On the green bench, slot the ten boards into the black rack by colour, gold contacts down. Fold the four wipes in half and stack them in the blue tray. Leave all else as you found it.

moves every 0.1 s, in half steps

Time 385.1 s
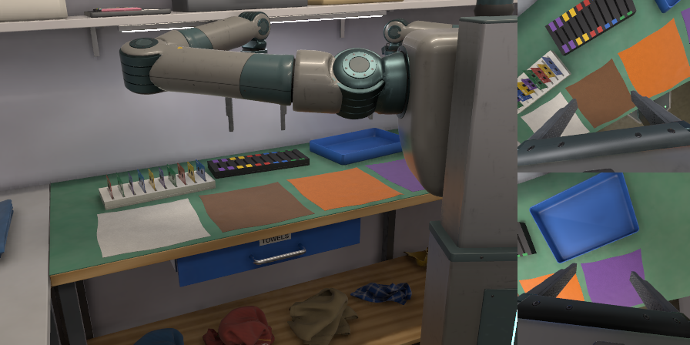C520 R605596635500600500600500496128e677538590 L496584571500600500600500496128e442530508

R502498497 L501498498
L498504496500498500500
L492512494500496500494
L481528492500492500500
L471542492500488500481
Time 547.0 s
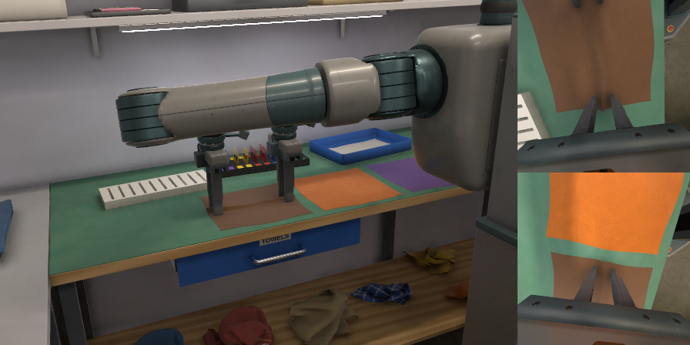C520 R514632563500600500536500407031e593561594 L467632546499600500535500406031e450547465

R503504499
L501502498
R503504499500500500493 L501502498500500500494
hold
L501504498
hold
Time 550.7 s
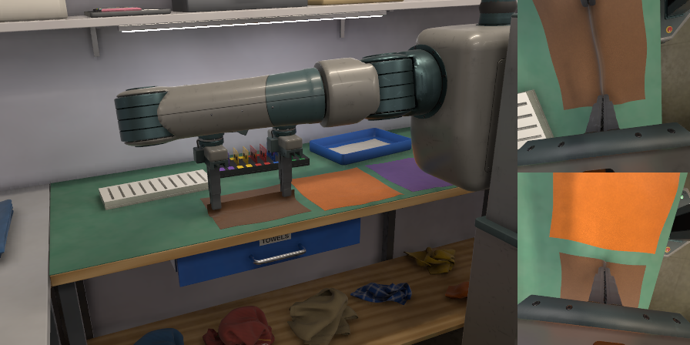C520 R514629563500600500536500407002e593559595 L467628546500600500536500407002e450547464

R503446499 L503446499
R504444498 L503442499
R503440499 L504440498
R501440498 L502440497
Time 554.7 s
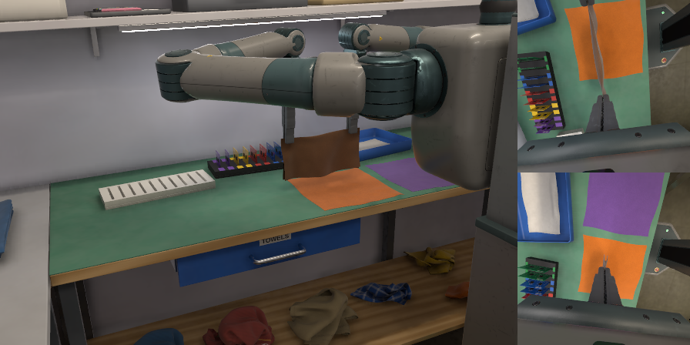C520 R567595595499600501536502407002e643537624 L520595577499600502536502407002e458537516

R614494564512498504500 L616494561514498505500
R612494566518496505500 L616494561517496507500
R610492566521496508500 L614494560521496508500
R605494566523494509500 L610494559523496509500
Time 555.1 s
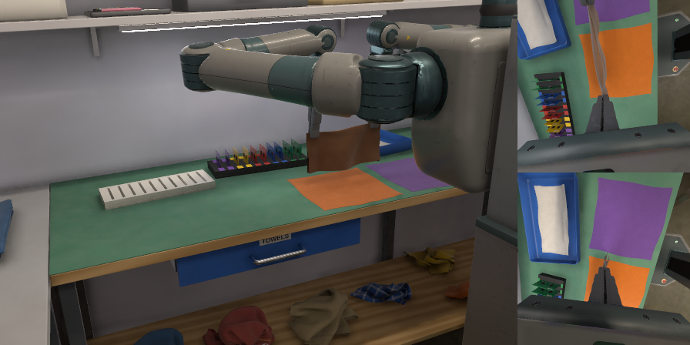C520 R585594606495599511537512408002e664537627 L538594587495599511537512408002e468535534

R598494566523494509500 L604494557524496507500
R590494567523494509500 L594494558524494507500
R581494569523496509500 L587494558523494509500
R571496569521496508500 L577496561523494509500
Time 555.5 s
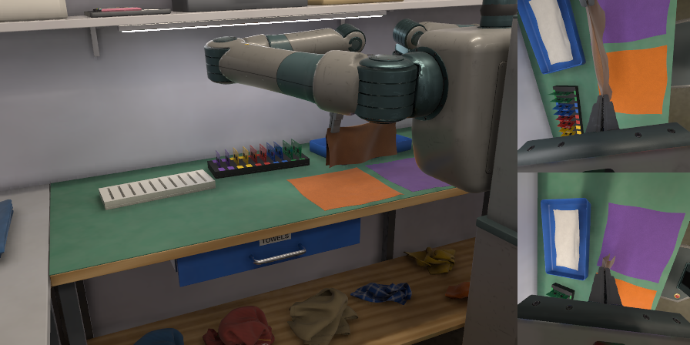C520 R599593617489597523539526412002e685538625 L553594597489597523539525412002e481534549

R564496569521496508500 L570496564523496509500
R556496573521496508500e589504477 L561496567523496509500
R550494576521496508500 L551496570522496510500
R540494579520496509500 L543496571520496509500
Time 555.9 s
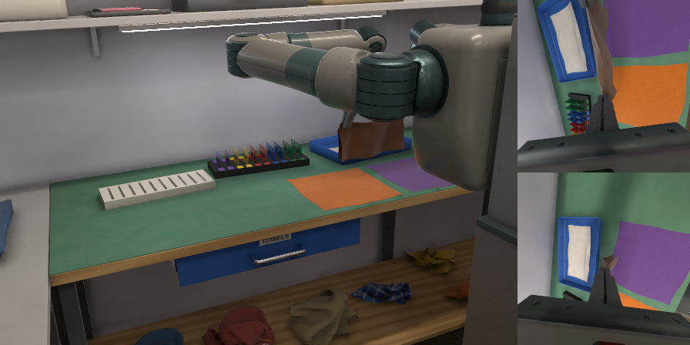C520 R608593630484593534540537416002e700539622 L563593608483593534540538416002e492533559

R533496582520496509500 L535496576520496509500
R524496585519496508500 L527496577519496508500
R514494588519496508500 L517494580519496508500
R504494588516496509500 L509494582517496507500
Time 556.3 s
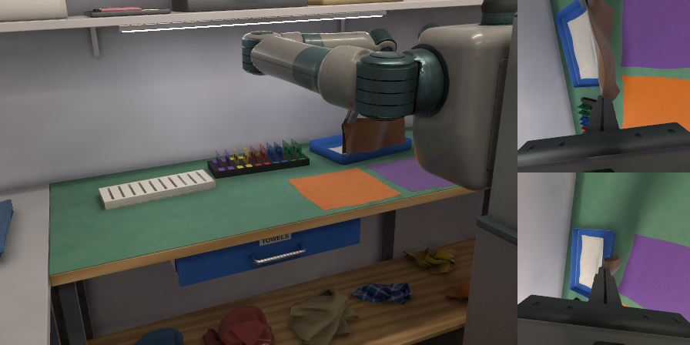C520 R612593644479588542540547421002e709541618 L568593621478588542540548422002e502532565

R498494591516496509500 L499494585515498506500
R489496592514496507500 L492496589515498506500
R483496598513498506500 L487496593514498505500
R476496605511498505500e479506510 L478496602511498505500e527498514
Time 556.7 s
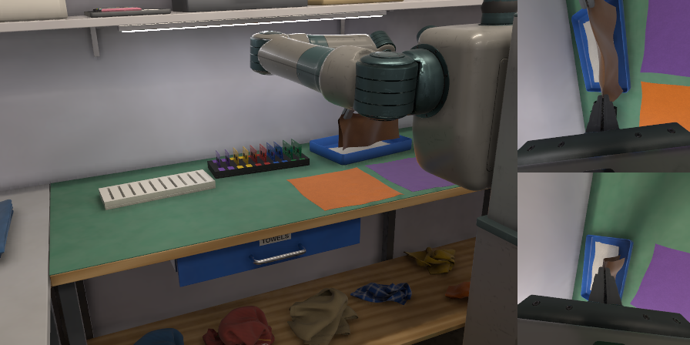C520 R611592658475585547540553425002e711543617 L567593634475584548539554425002e507533568

R470494613509498504500e465500515 L471496609509498504500
R467494614 L467494614
R467494611 L467494611
R469496600 L468494602
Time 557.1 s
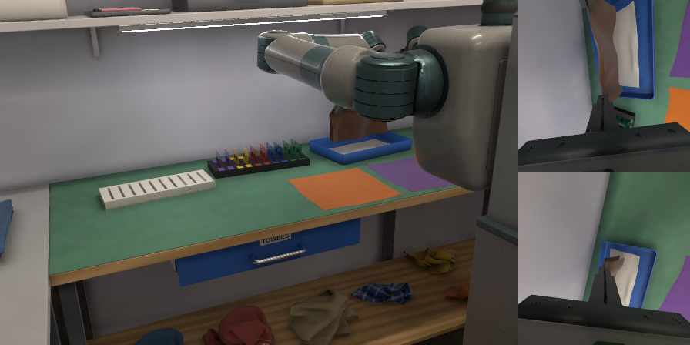C520 R605592679474583549539556427002e705543620 L562592655472582550539557427002e511533570

R473496588 L473496588
R475502571 L477502572
R480510557 L480510557
R481520541 L483520542
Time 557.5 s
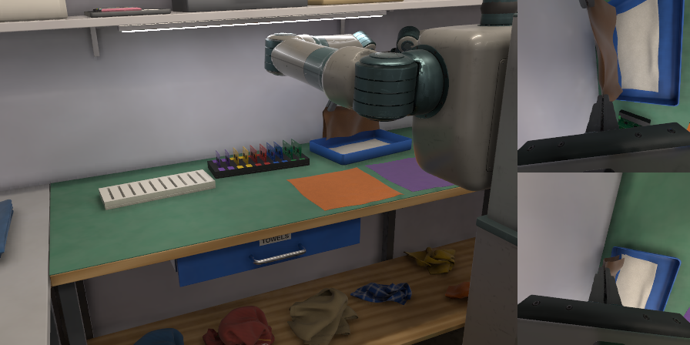C520 R602593690473583550539556427002e698544622 L559593666472582550539557428002e516534573

R485528529 L485528529
R489528516 L489528516
R493522507 L493522507
L496512502
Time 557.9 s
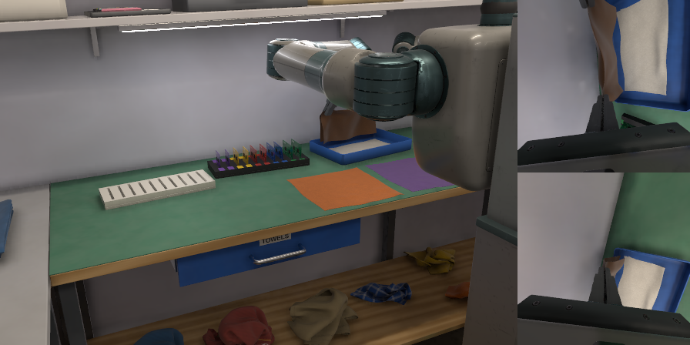C520 R600598694473582550539557428002e695546623 L557598670473582550539557428002e517538573

hold
hold
hold
hold
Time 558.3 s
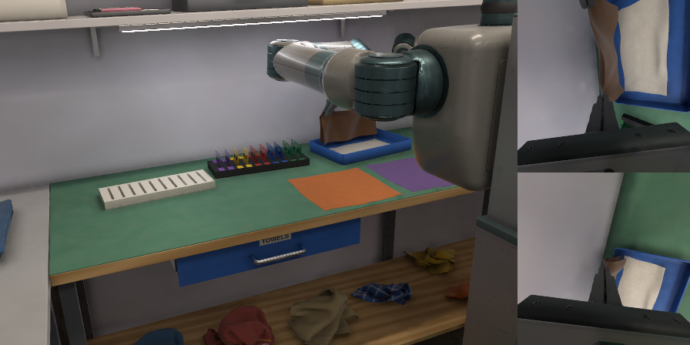C520 R600598694473582550539557428002e695546623 L557599671473582551539557428002e518538573

hold
R498498496 L496498495
R496498495
hold
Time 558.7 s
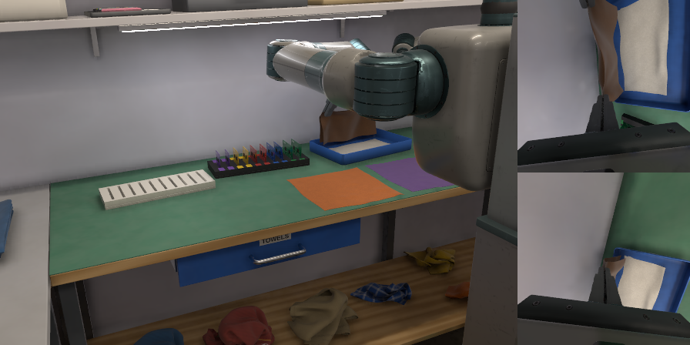C520 R600598694473582550539557428002e695546623 L556599670473582551539557428002e517538573

hold
hold
hold
hold
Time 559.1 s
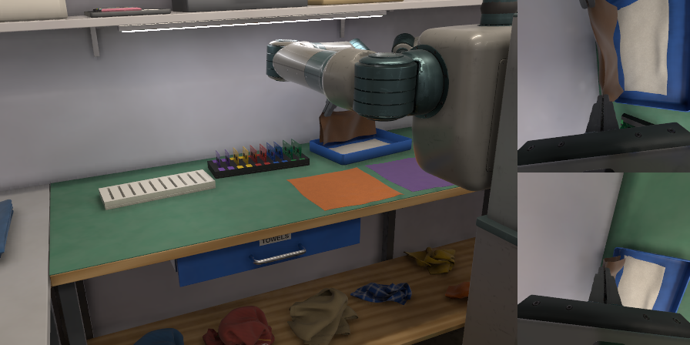C520 R600598694473582550539557428002e694546623 L556599670473582551539557428002e517538573

L498496496
hold
R499500497 L498500496
R501502496 L501504496
R503510492 L503510492
